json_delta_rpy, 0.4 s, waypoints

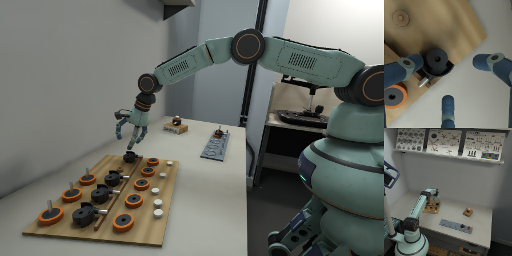R 752 80 98, 34 4 -94, 57 -80 17, 66, tips 0 -41 146, 36 21 146, -35 20 146. Base. Camera 340 711 391, 23 -93 -29, -96 -26 9

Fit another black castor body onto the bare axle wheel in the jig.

{"arm": {"position": {"x": 19.4, "y": 2.3, "z": -52.0}, "thumb": {"thumb_x": 0.0, "thumb_y": -0.2, "thumb_z": 0.0}, "index": {"index_x": 0.3, "index_y": 0.2, "index_z": 0.0}, "middle": {"middle_x": -0.3, "middle_y": 0.3, "middle_z": 0.1}}, "base": {"forward": 0.1, "left": 0.0, "turn_left": 0.0}}
